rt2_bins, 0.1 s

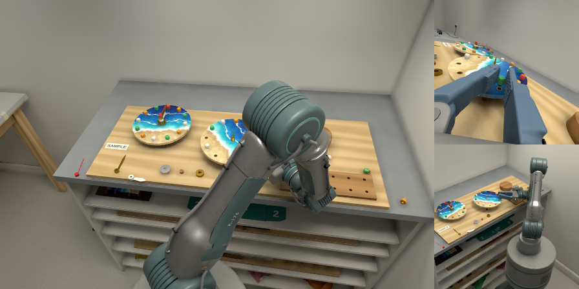R 491 -118 99, 70 71 -4, 71 -70 0, 14. Base. Camera -201 -171 789, 68 19 -71, 21 -98 -5

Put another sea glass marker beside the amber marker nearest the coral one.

0 128 128 126 128 128 128 225 128 128 128
